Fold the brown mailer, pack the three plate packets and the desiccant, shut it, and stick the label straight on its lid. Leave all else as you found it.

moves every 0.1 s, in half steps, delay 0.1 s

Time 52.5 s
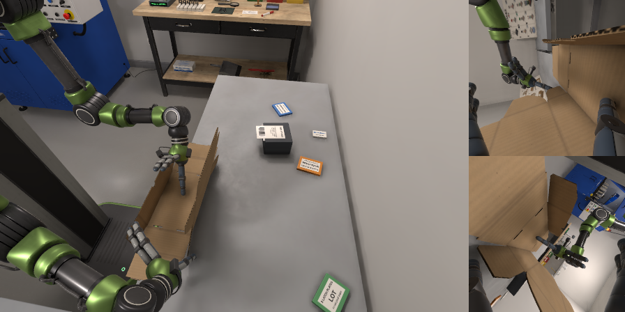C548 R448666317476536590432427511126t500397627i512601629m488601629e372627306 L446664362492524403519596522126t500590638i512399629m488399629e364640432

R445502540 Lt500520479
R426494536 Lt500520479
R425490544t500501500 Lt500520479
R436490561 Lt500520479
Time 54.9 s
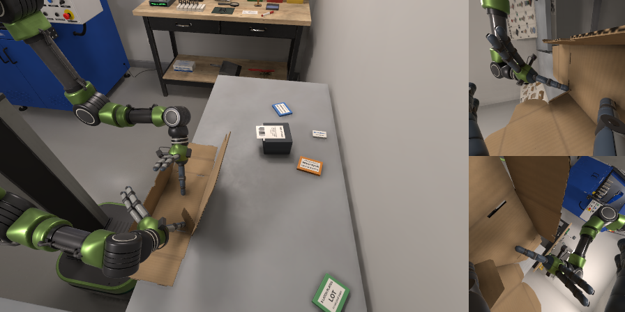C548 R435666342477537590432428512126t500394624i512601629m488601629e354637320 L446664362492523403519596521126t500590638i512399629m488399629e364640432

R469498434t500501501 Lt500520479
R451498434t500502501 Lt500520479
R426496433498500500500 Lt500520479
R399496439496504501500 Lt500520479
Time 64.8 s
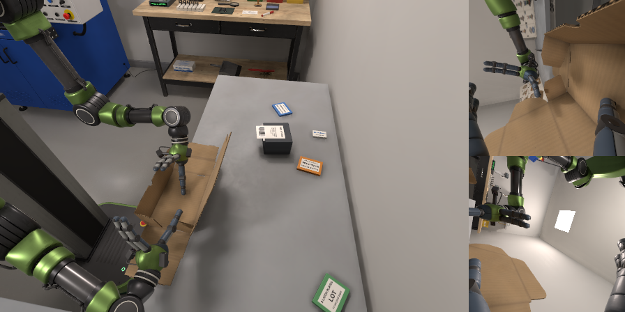C548 R446642326499443582455427449126t500398628i512601629m488601629e366631308 L447664362492524403519596522126t500590638i512399629m488399629e364640432

R495530505 Lt500520479
R479524507 Lt500520479
R473520506 Lt500520479
R474518505t500496497 Lt500520479
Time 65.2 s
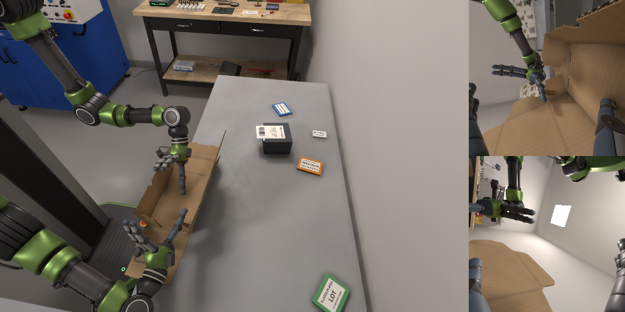C548 R447646327502438579455429446126t500400629i512601629m488601629e369629307 L447664362492524403520596522126t500590638i512399629m488399629e364640432

R486512502 Lt500520479
R496504499t500495496 Lt500520479
R506498497t500495495 Lt500520479
R512494496 Lt500520479
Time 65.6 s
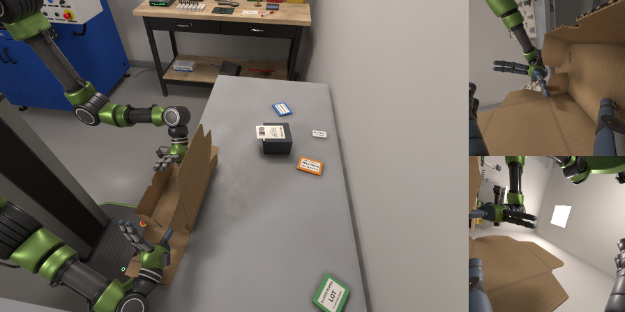C548 R444648328502439579455429446126t500398628i512601629m488601629e367631308 L446664362492524403520596522126t500590638i512399629m488399629e364640432

R514488496 Lt500520479
R512484496 Lt500520479
R496476501t500497497 Lt500520479
R474470503t500499499 Lt500520479
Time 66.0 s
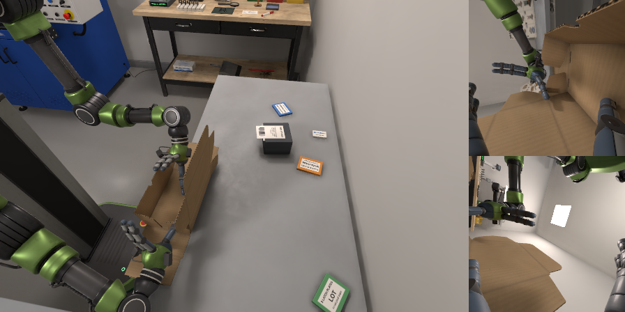C548 R446647327502439579456429446126t500396626i512601629m488601629e368630308 L447664362492524403520596522126t500590638i512399629m488399629e364640432

R439474512t500501500 Lt500520479
R410482518t500501501 Lt500520479
R390492523 Lt500520479
R384496524t500499499 Lt500520479
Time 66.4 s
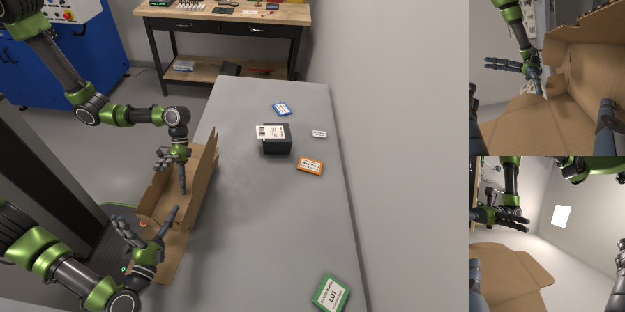C548 R439643329502439579456428446126t500398628i512601629m488601629e358635312 L447664362492524403519596522126t500590638i512399629m488399629e364640432

R396506522 Lt500520479
R418516517 Lt500520479
R453526510 Lt500520479
R484530502 Lt500520479
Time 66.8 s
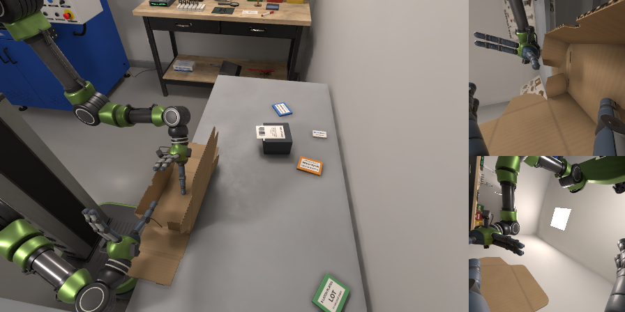C548 R423643332503439579456428447126t500398628i512601629m488601629e342640319 L446664362492524403520596522126t500590638i512399629m488399629e364640432

R510526497 Lt500520479
R524522495 Lt500520479
R526518495t500498498 Lt500520479
R524516495t500497497 Lt500520479
